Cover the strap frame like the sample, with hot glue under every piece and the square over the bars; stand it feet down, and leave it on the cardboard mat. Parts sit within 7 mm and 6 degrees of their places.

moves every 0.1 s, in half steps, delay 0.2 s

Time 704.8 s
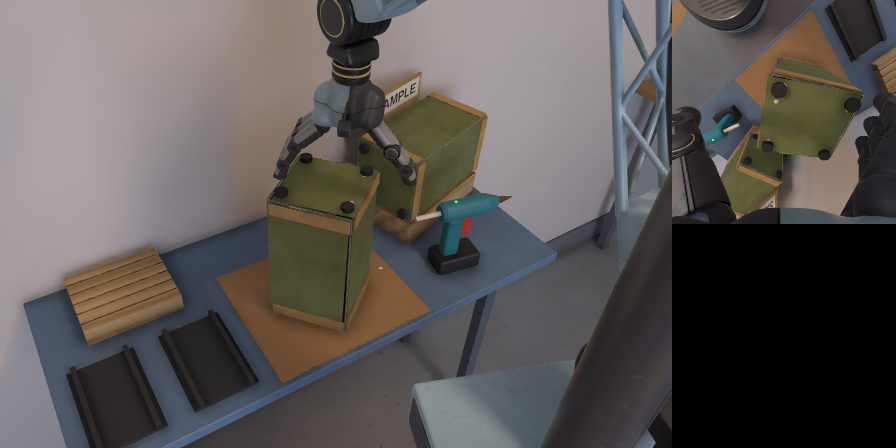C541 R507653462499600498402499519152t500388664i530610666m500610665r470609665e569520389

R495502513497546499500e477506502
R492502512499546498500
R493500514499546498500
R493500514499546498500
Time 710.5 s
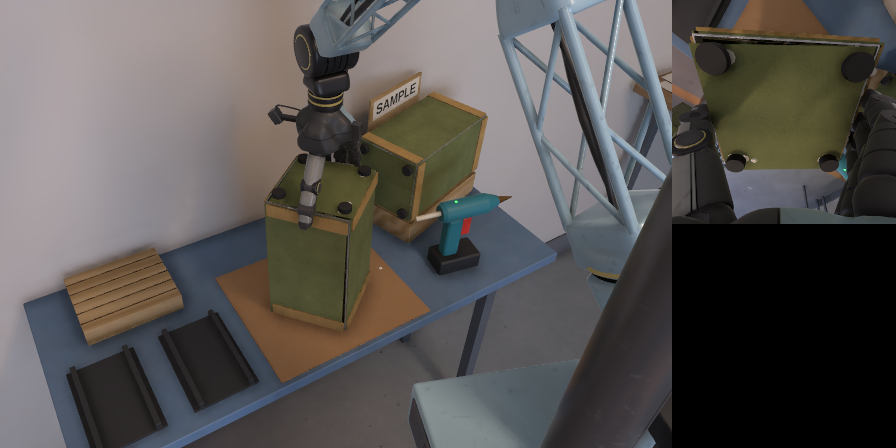C541 R498673476500600500532500595152t500404674i530595676m500595676r470594676e543531396

R486482502502498504500
R467486504501496506500
R446488507501494508500
R428490511503494512500t500531510
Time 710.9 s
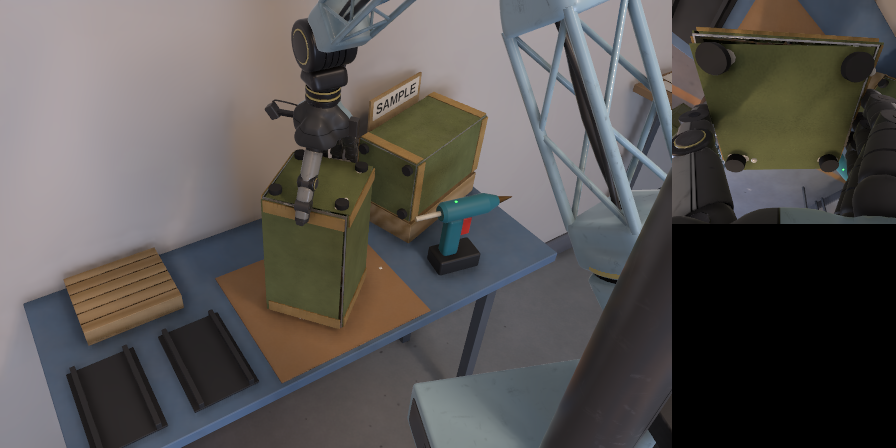C541 R495670476498600501531500595152t500404674i530595676m500595676r470594676e543531396

R418490513504494514500
R414490515506492517500m500485506
R419490515506492519500
R430492514505492522500
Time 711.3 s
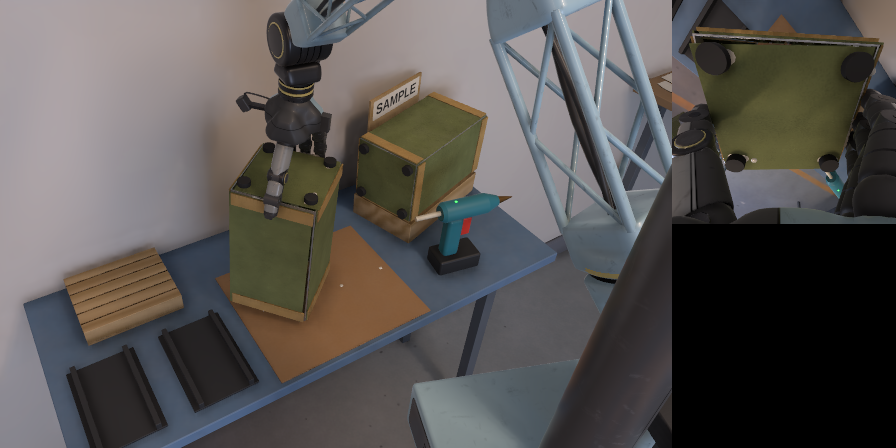C541 R477668479488599503526500597152t500404674i530595676m500595676r470594676e540534398

R444494512506492524500
R465498509507494525500i500483506
R485500505505496526500r500482506
R513504499505498526500
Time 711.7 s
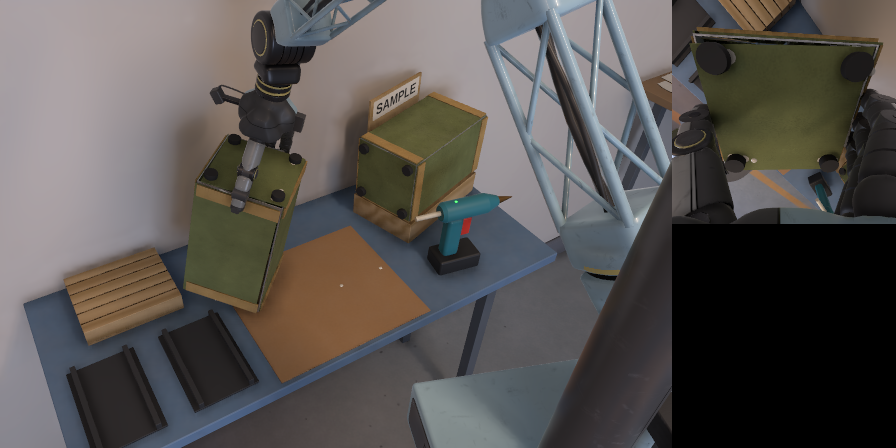C541 R465668481475597505520500598152t500404674i530595676m500595676r470594676e540535401

R531506497504498524500
R529502496503500516500
hold
Rt500530510r500481507
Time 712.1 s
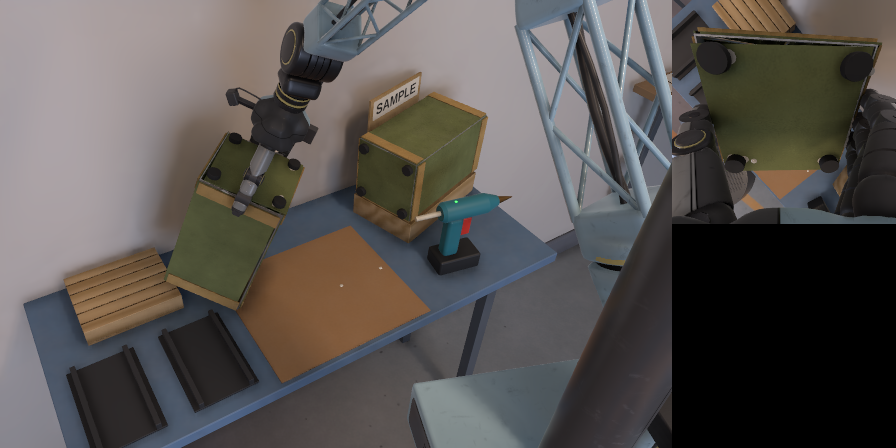C541 R467670481459591508519500598152t500404674i530595676m500595676r470594676e552533406

hold
hold
R530500493502500510500e528490498
R554506489504500518500i500483506e556484503
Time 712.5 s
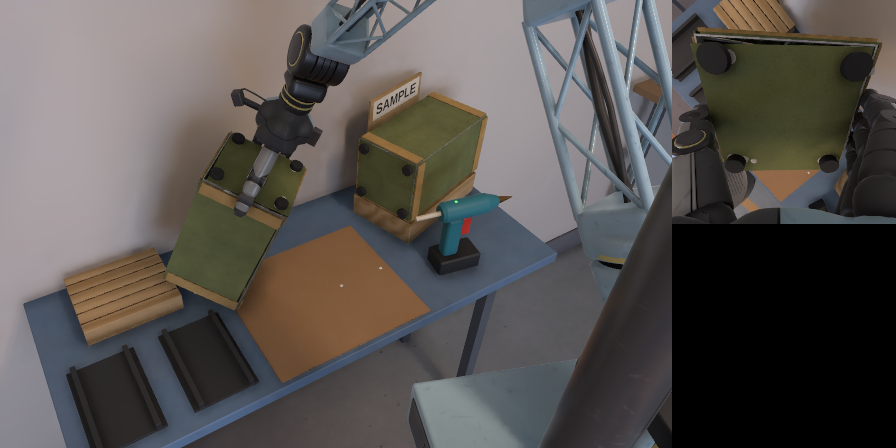C541 R467670481459591508519500598152t500403674i530594676m500595676r470594676e553533406

R570508486504500523500m500485505e576486512
R567512487504500523500e577490520
R560518488503500521500e574496524
R560516488503500521500m500486505e571502525
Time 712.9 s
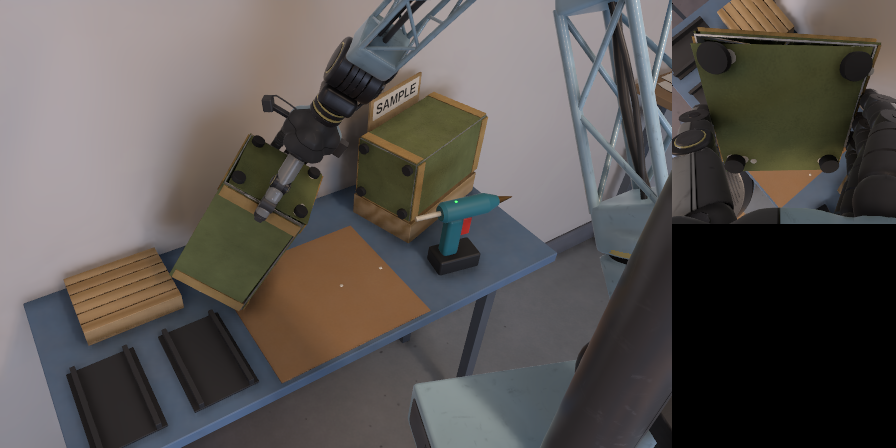C541 R479672479447584511519499598152t500403674i530594676m500594676r470594676e566530408

R560516488503500521500e565504523
R558518487503500521500e562508525
R558524487503500521500e565516532
R559528489502500523500i500483506e566524540
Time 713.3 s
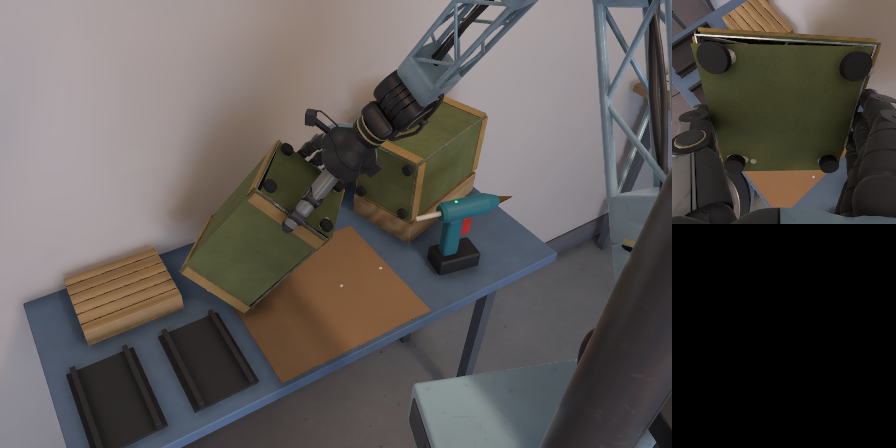C541 R492676476436576513519499598152t500403674i530594676m500594676r470594676e579531413

R559530489503500525500e561528543
R558534487503498525500
R566544486504498529500
R574554484504500533500
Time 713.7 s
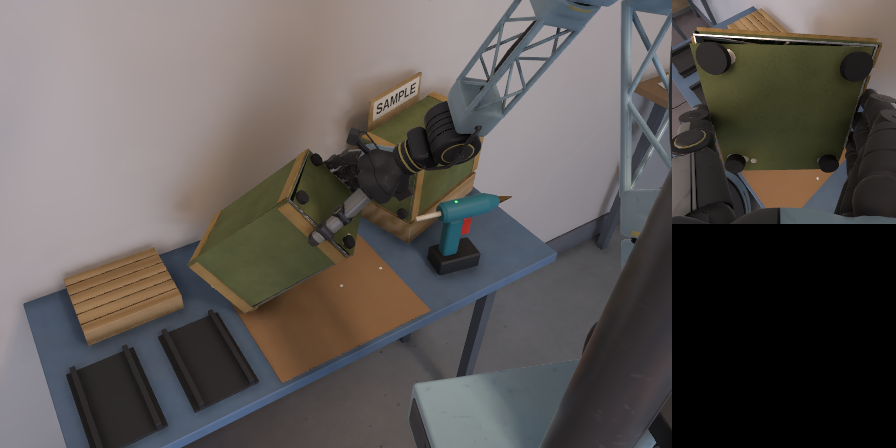C541 R504683474425564515519500598152t500403674i530594676m500594676r470594676e592536422

R573560487505500535500e564584583
R560558488504500533500e534588579
R547556488504500529500e514590575
R543556489503500527500e527596569
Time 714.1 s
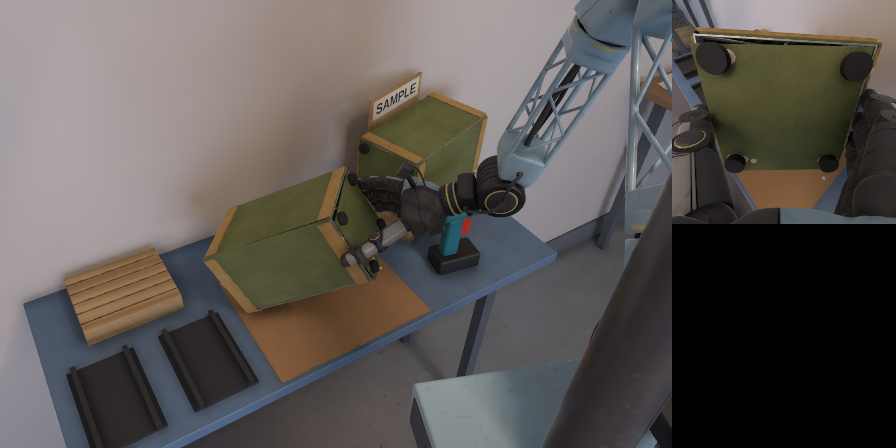C541 R517693471413546517519499598152t500403674i530594676m500594676r470594676e603548434

R542558490503500527500e549608565
R538560492503500527500
R532558492503500527500
R530558493503498525500
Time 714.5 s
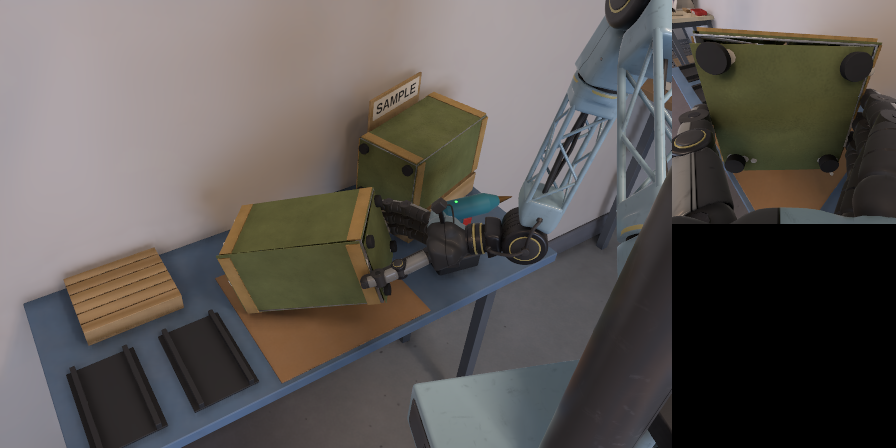C541 R528707469405525519520499598152t500403674i530594676m500594676r470594676e613575452

R526562495503498525500
R524562494503500525500
R518550496503500521500r500481507
R512532497502500514500
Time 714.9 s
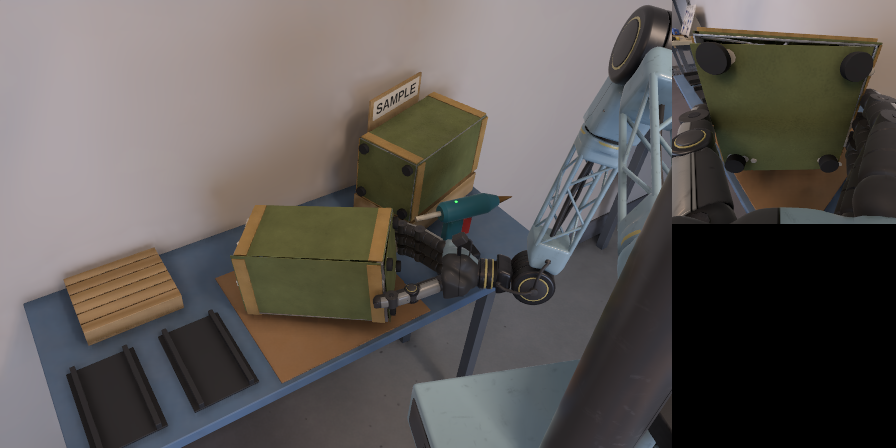C541 R534720468402506519519500598152t500403674i530594676m500594676r470594676e624602460

R504514498
R502504499
hold
hold
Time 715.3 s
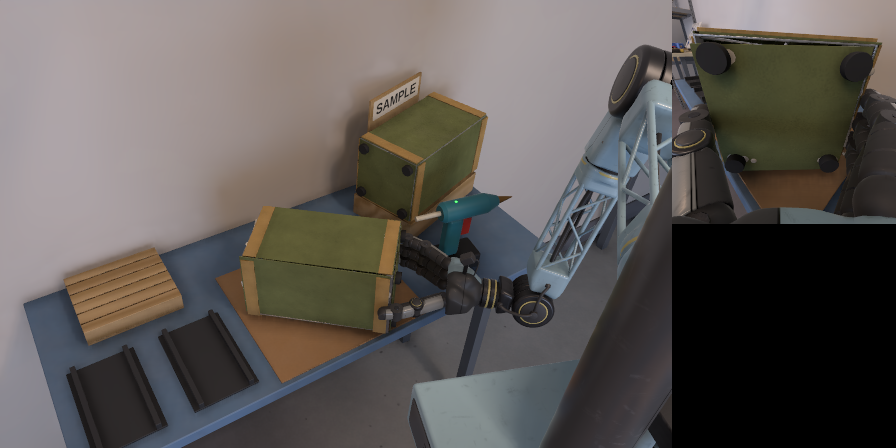C541 R535724468402500519519500598152t500403674i530594676m500594676r470594676e628611461

hold
Rt500524508i500486505m500489504r500484505
R502498499t500509504i500495502m500496502r500494502
R522498495t500499500i500501500m500501500r500501500e505496498
R542494492497498499500e520488491
R539470493497494493500t500501500i500501500m500500499r500501500e524446480
R525444497497488484500t500501500i500501499m500501499r500500499
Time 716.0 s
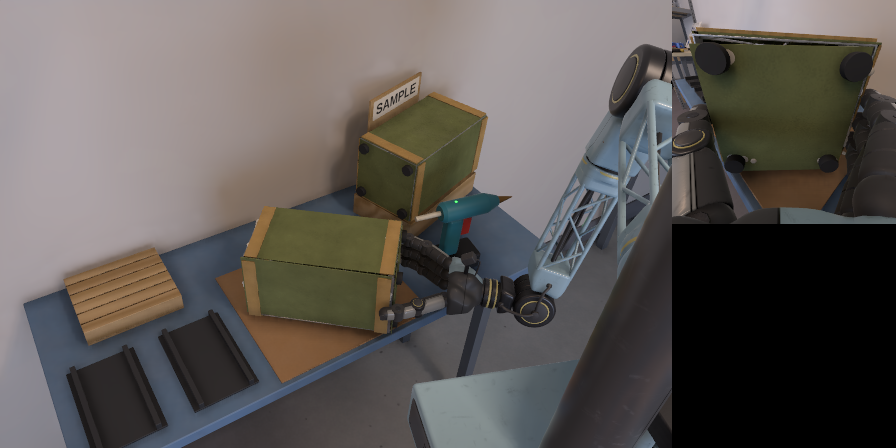C541 R537724467402500519519500598152t500401673i530595676m500595676r470595676e628611461

R510434498496484477500t500497497i500503497m500504497r500503497
R503438501497486475500t500493495i500507495m500508495r500507495
R501440502497486475500t500490494i500510493m500510493r500510494
R495442502498486472500t500489493i500512492m500511492r500511493
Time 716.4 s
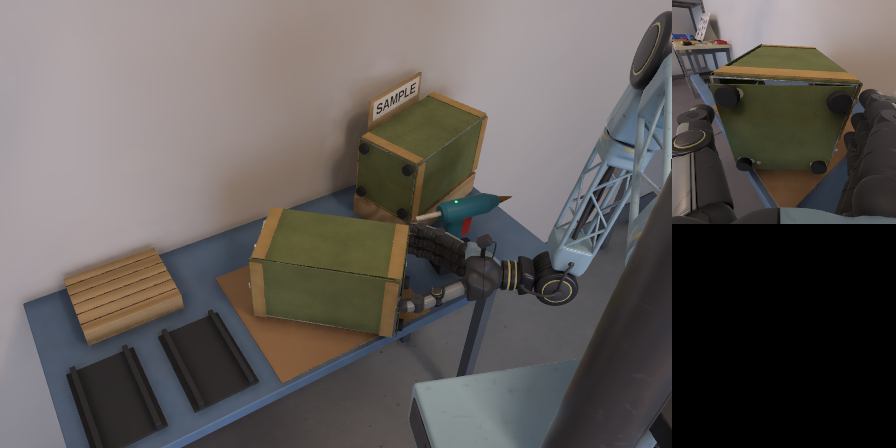C541 R543715466401511512512500599152t500402673i530596675m500596675r470596675e628593456

R486444504499488470500i500507494
R485448505499490470500i500503497m500506495
R482450504500490467500t500498498m500501499
R472452506501490462500r500501498
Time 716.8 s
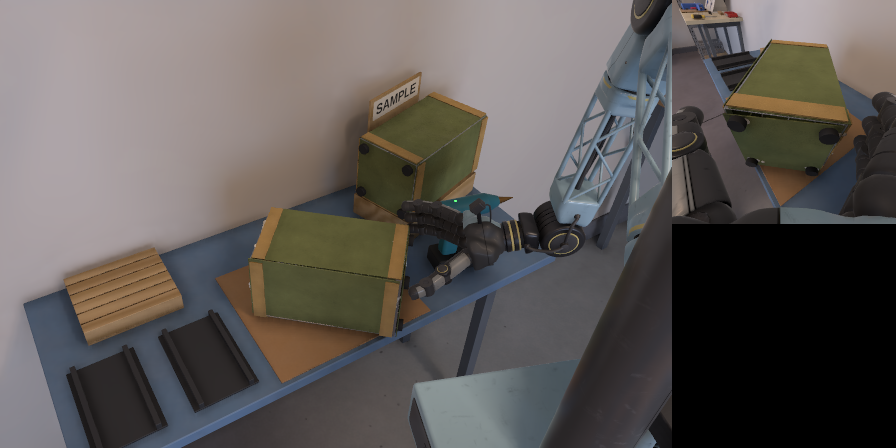C541 R541701467406534502502500600152t500391665i530608666m500608666r470607668e612562444

R465454505501492462500r500501499
R461458507502494460500
R456460509503496457500e429424416
R445462509502498455500e442434416
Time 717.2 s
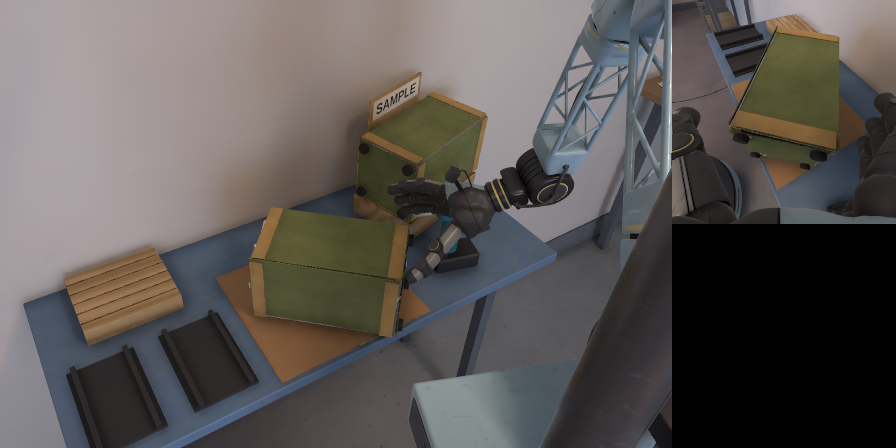C541 R536693467416554497497501600152t500390664i530608666m500609665r470608666e599546432

R445466509502500455500e447448425
R448474510502502460500e448462442
R450480511501504464500e447474456
R449484510503506468500e441482463
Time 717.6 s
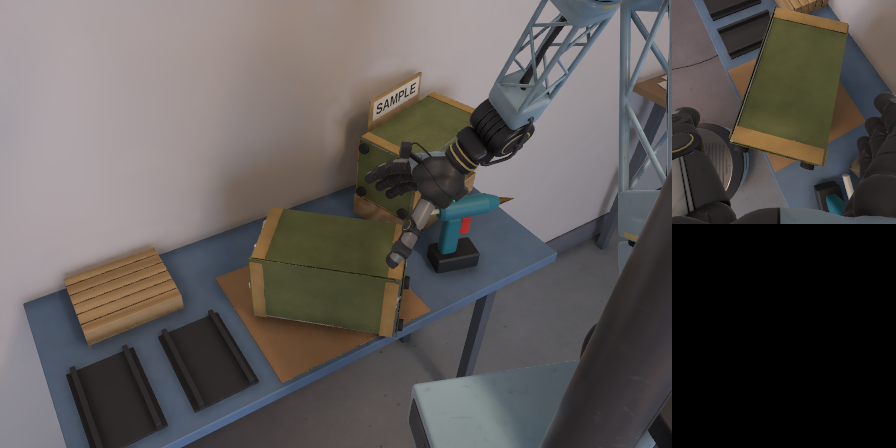C541 R525685470440580497496501600152t500390664i530608666m500609666r470609666e583530413

R449486510501506469500e435488468
R447490509499508470500e431496474
R446494511500510471500e428502477
R448494510500510471500e426508481
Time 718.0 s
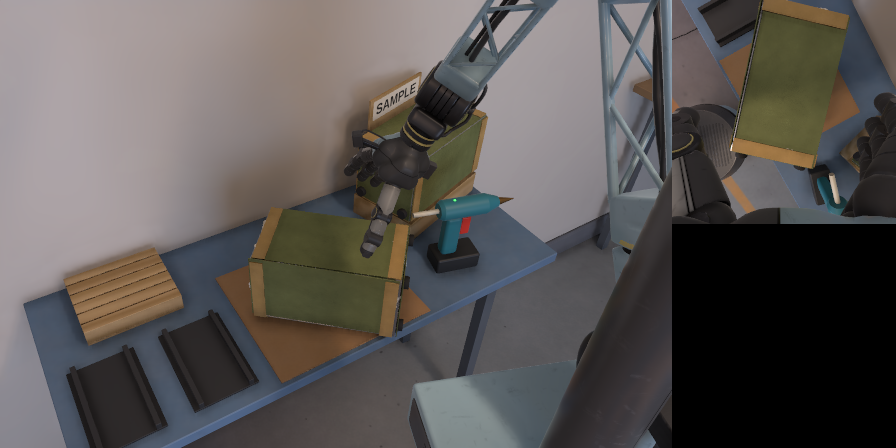C541 R515682472461592499500501600152t500390664i530608666m500609666r470609666e570528406

R443496510500510471500e424514486
R435500512498512472500e423522495
R431504512498514470500e423530504
R431508513498514472500e422536507
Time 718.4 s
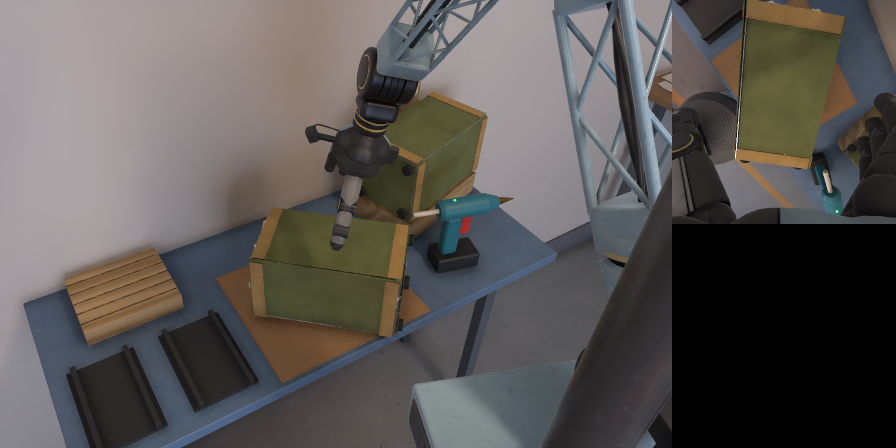C541 R505681474478597501507501600152t500390664i530608666m500609666r470609666e558529403

R436510514498514477500
R458508508498510486500
R481504502499504494500
R500498500
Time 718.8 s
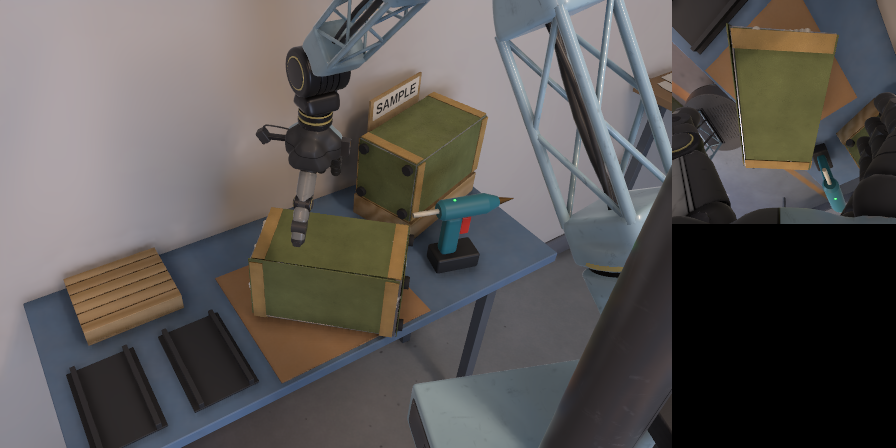C541 R490682477497600500518500598152t500390664i530608666m500609666r470609666e542537405

hold
R500502500
R498530495500498500500
R494570487500496500500t500501500i500502499m500501499r500498501
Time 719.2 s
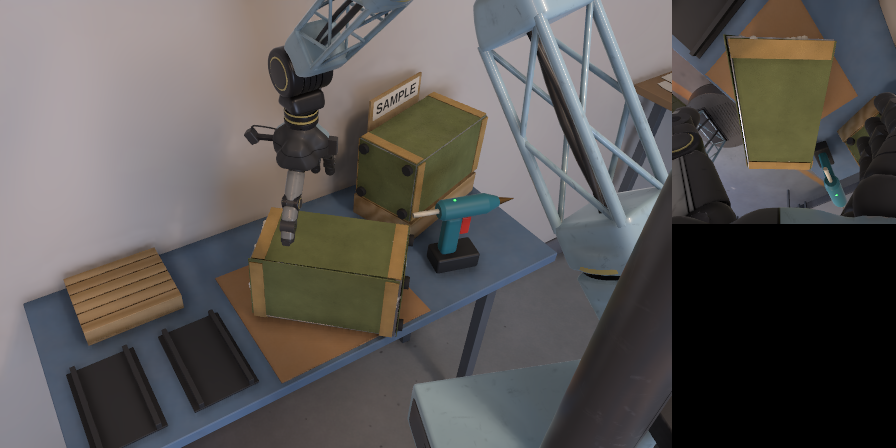C541 R488682477500600500519500598152t500390664i530608666m500609666r470609666e539538405

R488592488500496500500t500504503i500498502m500498502r500495503
R481588497i500497503m500497503r500494504
R486566502
R495544502501500502500t500504503i500496504m500495504r500497503
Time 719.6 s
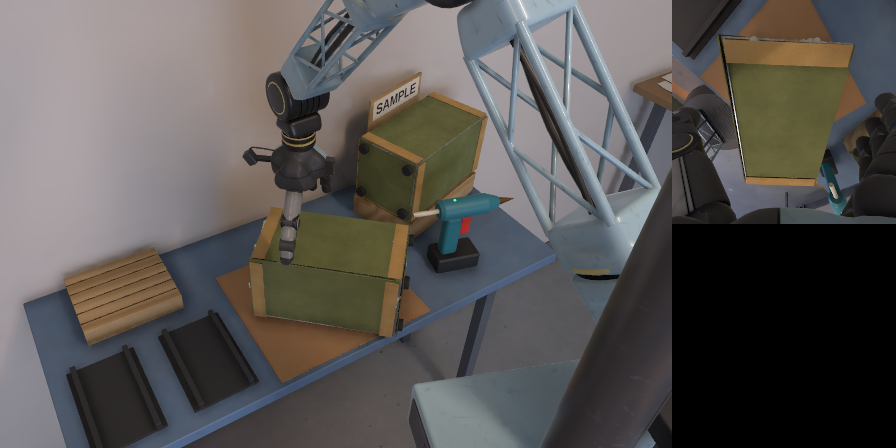C541 R486697475500600499517500599152t500391665i530608666m500608666r470606668e532546411

R500522500t500504503i500495504m500495504r500497503
Rt500504503i500494504m500495504r500496503
Rt500504503i500493504m500494504r500494504
Rt500505503i500494504m500493504r500494504
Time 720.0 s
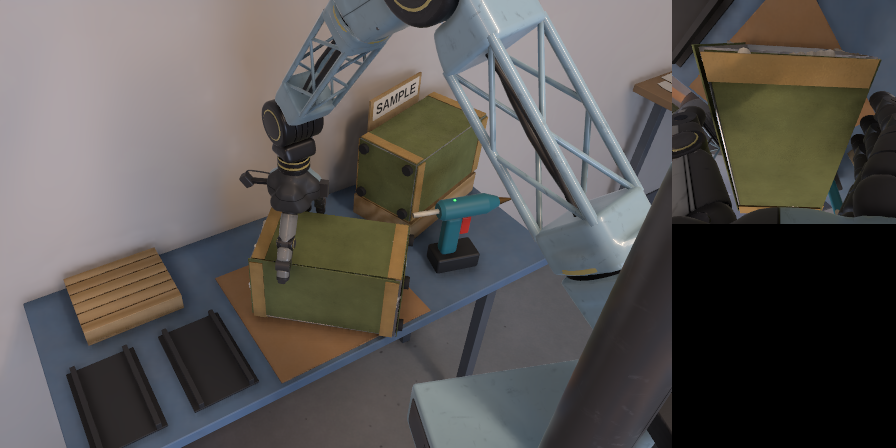C541 R484706475500600500517500599152t500395668i530604670m500604670r470603671e530550413

Rt500505503i500495503m500493504r500494503
Rt500505503i500495503m500494503r500494503
Ri500494503m500499500r500499500
Rt500504502i500494503m500501499
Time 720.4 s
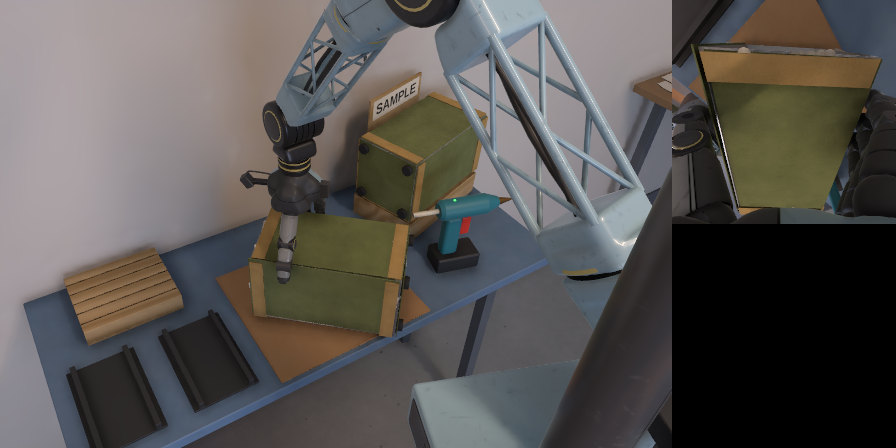C541 R485706475500600500517500599152t500399671i530597674m500597674r470597675e530550413

Rt500504503i500501500
Rt500501500i500499500m500501500
Rt500507503i500493502m500496502r500495502
Rt500517506i500486505m500490504r500489504
Rt500527509i500481507m500485506r500483506
Rr500485506
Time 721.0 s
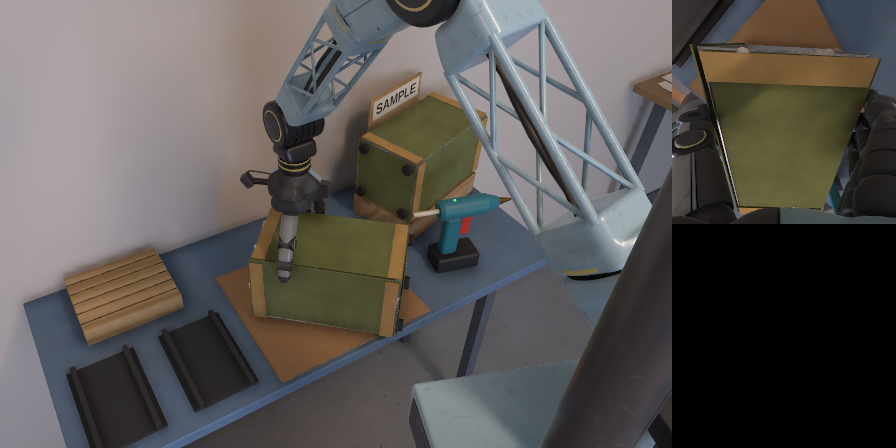C541 R485706475500600500517500599152t500405674i530594676m500595675r470594675e530550413

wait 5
Ri500482507
hold
hold
R504496500500500504500t500524508
R506486499501500508500i500481506
R505470502502500514500
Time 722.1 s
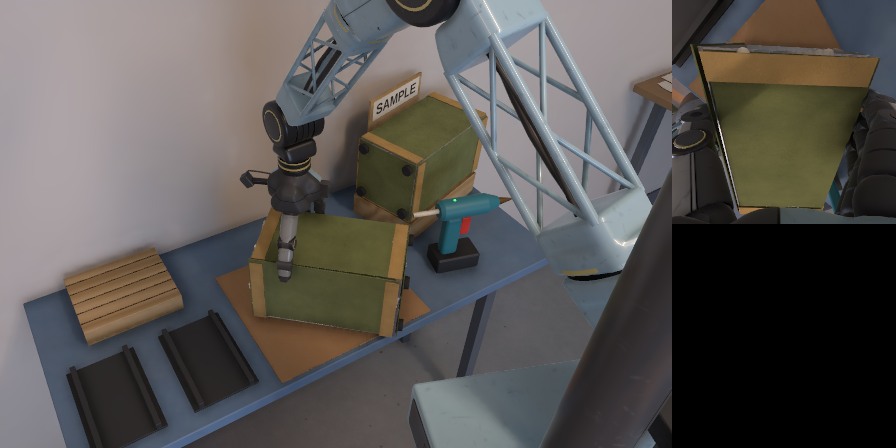C541 R485705475498600500517500599152t500406675i530594676m500594676r470594676e531549413

R498456505503500521500
R491448509503502527500m500488504
R483448510503502531500
R478450510506502532500e576472512
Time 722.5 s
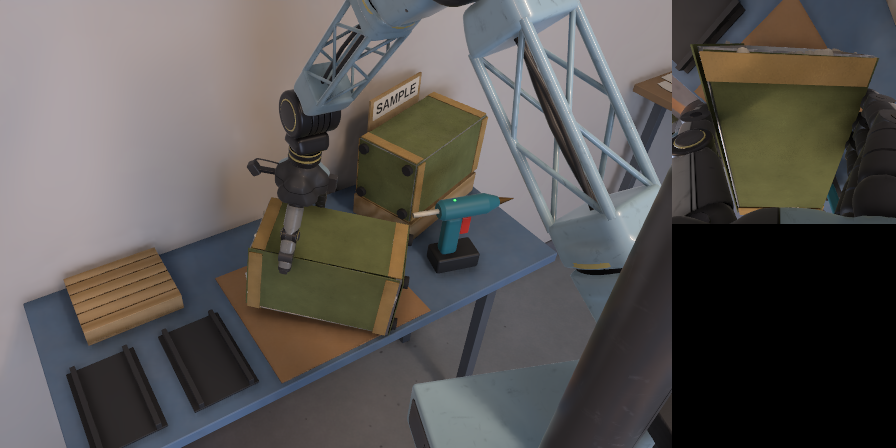C541 R484697476485599503518500598152t500406675i530593676m500593676r470593676e542543413

R478454510506502532500m500489504e574478513
R482458508504502529500e576486518
R488466508505502526500
R493470508504502524500
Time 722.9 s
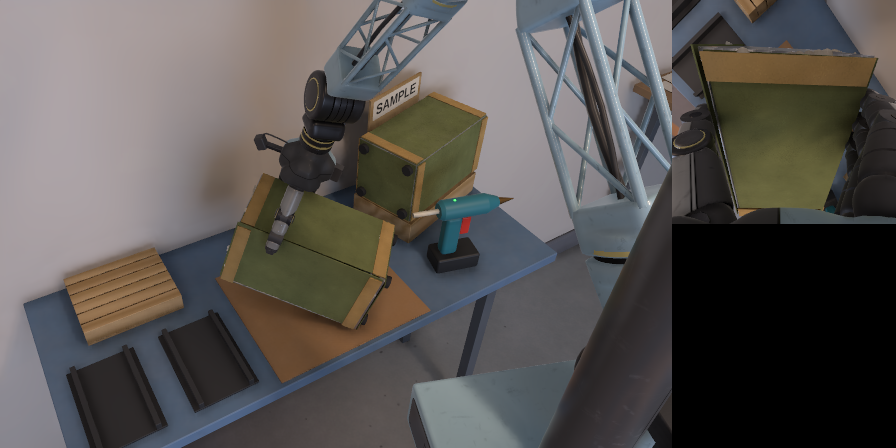C541 R479689478465594506519500598152t500406674i530593676m500593676r470593676e554539415

R494472505504502523500i500482506
R495476504504502523500
R498482501505502522500
R503484501505500520500
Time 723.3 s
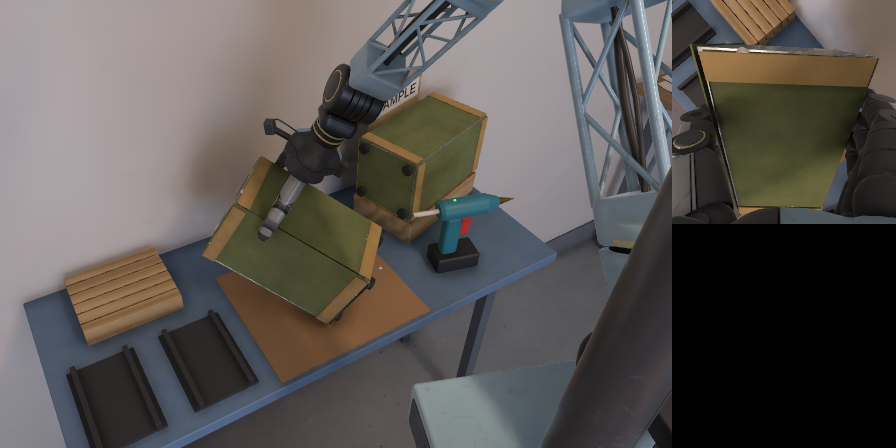C541 R477682480449585510520500598152t500406674i530593676m500593676r470593676e573538422

R503482501505500520500t500524508
R503484501503500521500
R506486499503502521500
R508488499503502521500
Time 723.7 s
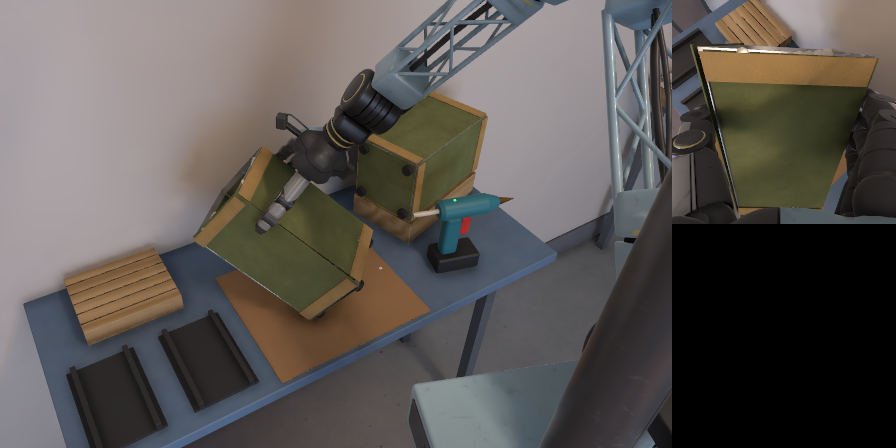C541 R477678480438577513521500598152t500406674i530593676m500593676r470593676e592544430

R507488497505500522500i500481506
R510490498505500522500
R516492497504500523500
R522494495503500521500
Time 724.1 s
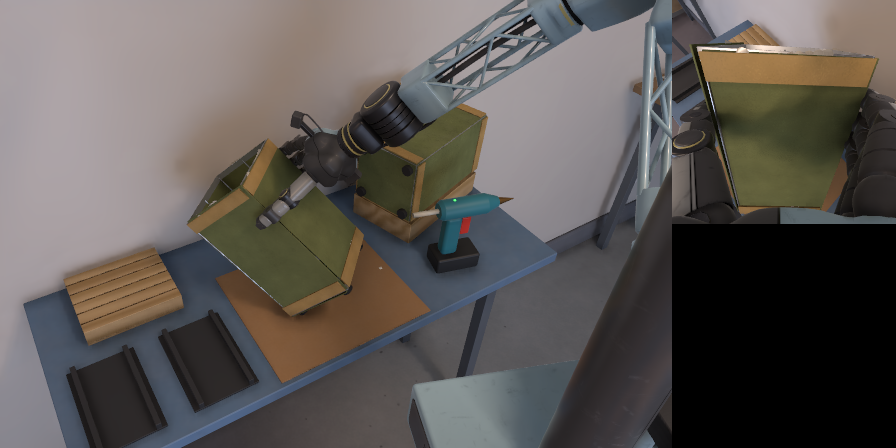C541 R478676480427566517522499598152t500406674i530592677m500593676r470593676e614557440

R525496493503500521500
R525496491504500523500
R529500491504500523500
R532504492505500522500m500490504
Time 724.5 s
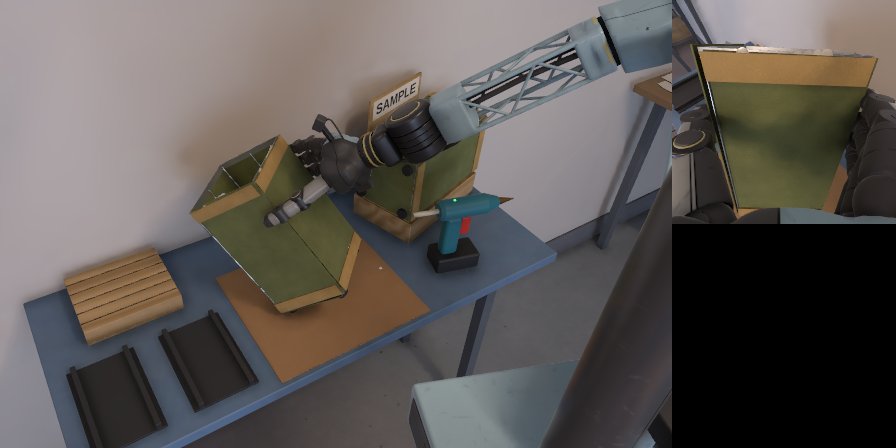C541 R483675479419556518522500597152t500405674i530592677m500593676r470593676e632572444

R533506490505500522500
R535506491503500521500
R542508490503500521500
R545512488505500522500
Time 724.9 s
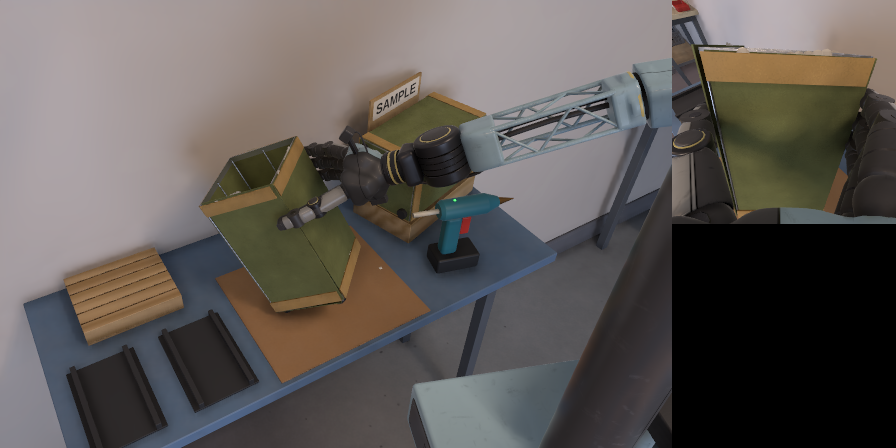C541 R490676477411541521523500597152t500405674i530592677m500593676r470593676e658604445

R545514488505500522500
R545516488504500523500
R543520487504498523500
R543522487505498522500
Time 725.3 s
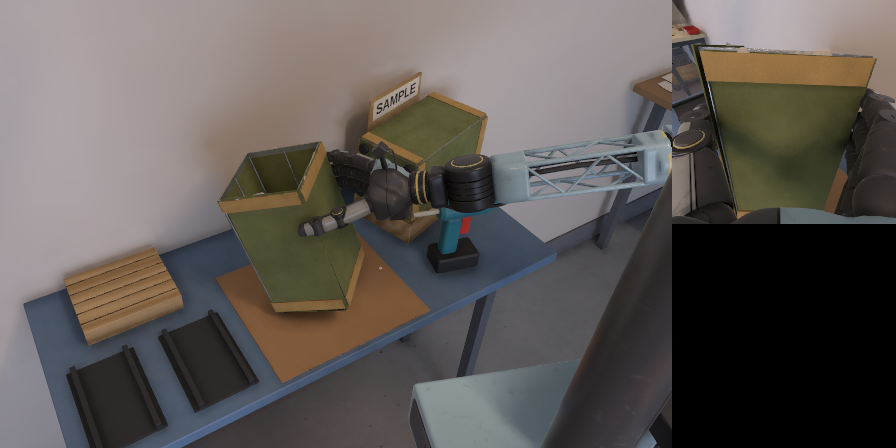C541 R499678476407528522523500597152t500405674i530592677m500593676r470593676e671625439

R543526487505500522500
R543530487505500522500
R537530490505500522500
R527526492504500518500
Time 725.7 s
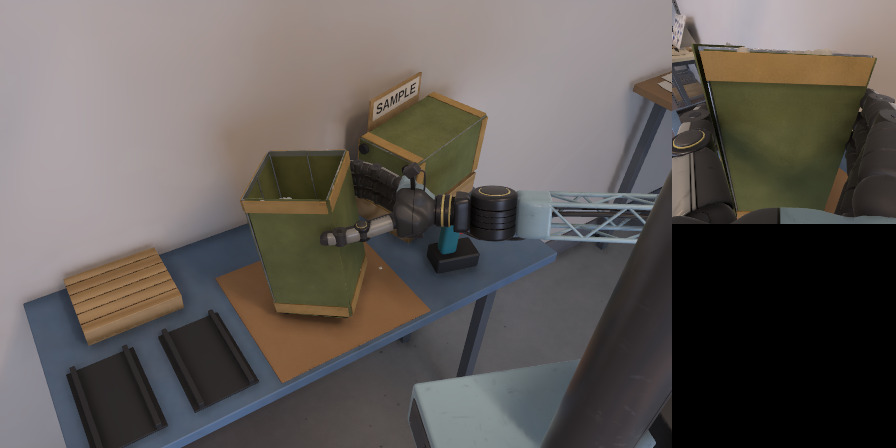C541 R509682473403513522523500597152t500405674i530592677m500593676r470593676e684653426

R516522493503500512500t500524508
R508518494503500507500i500481507
R501512497502500505500
hold
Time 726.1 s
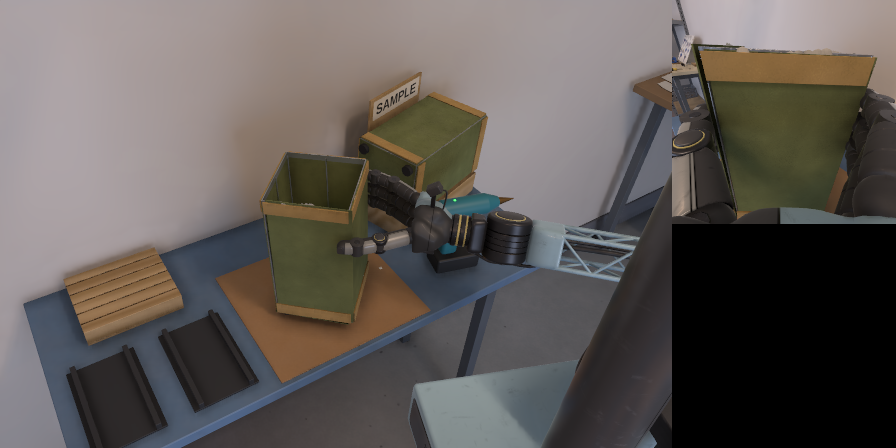C541 R516686471403501523523500597152t500405674i530592677m500593676r470593676e689675410

Ri500480506
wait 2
R497504499t500522508i500483506m500491504r500488505
R504502498t500509504i500492503m500496502r500495502
R521500493t500500499i500501500m500500499r500501500
